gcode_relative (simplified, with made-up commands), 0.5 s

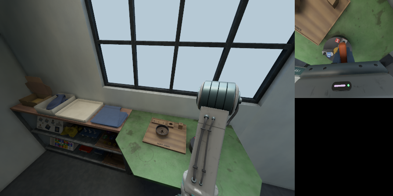R 472 -327 164, 1 -1 -100, 35 -94 1, 15. Base. Camera 12 137 736, 84 -13 -53, -15 -99 0

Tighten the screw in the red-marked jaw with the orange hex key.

G91 G1 X0.0 Y-0.3 Z-0.2 A-0.1 B0.2 C-32.5 S0.0
